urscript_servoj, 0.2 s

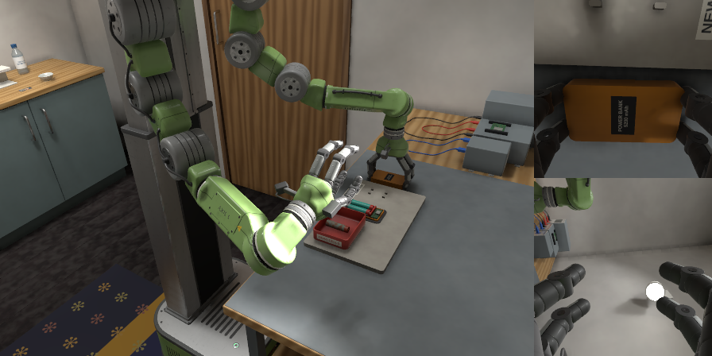R joints 20 -5 42 46 -123 129 40, 507 -90 309, 15 96 24, -5 -24 97, 66, tips 19 -41 146, 18 41 147, -18 40 146, -18 -41 147. L joints 21 -12 54 44 32 -103 12, 461 355 18, 0 0 -100, -100 -1 0, 95, tips 19 56 147, 18 -56 147, -18 -55 147, -18 56 147. Torso joints 752. Base. Camera 809 -791 750, -50 69 -53, 83 55 -6
servoj([0.3554, -0.0890, 0.7339, 0.8086, -2.1398, 2.2500, 0.6904]) # right
rq_move(122) # right
set_thumb([0.019, -0.041, 0.146]) # right
set_index([0.018, 0.041, 0.147]) # right
set_middle([-0.018, 0.040, 0.146]) # right
set_ring([-0.018, -0.041, 0.147]) # right
servoj([0.3698, -0.2127, 0.9415, 0.7705, 0.5538, -1.7982, 0.2037]) # left
rq_move(62) # left
set_thumb([0.019, 0.056, 0.147]) # left
set_index([0.018, -0.056, 0.147]) # left
set_middle([-0.018, -0.055, 0.147]) # left
set_ring([-0.018, 0.056, 0.147]) # left
set_torso([0.752])
set_base([0.000, 0.000, 0.0000])

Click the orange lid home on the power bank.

servoj([0.3561, -0.0899, 0.7342, 0.8095, -2.1401, 2.2511, 0.6900]) # right
rq_move(123) # right
set_ring([-0.018, -0.041, 0.146]) # right
servoj([0.3667, -0.2675, 1.0382, 0.8011, 0.6014, -1.8981, 0.2539]) # left
rq_move(93) # left
set_thumb([0.018, -0.001, 0.132]) # left
set_index([0.018, 0.023, 0.114]) # left
set_middle([-0.018, 0.023, 0.113]) # left
set_ring([-0.018, -0.023, 0.114]) # left
set_base([0.000, 0.000, -0.0001])
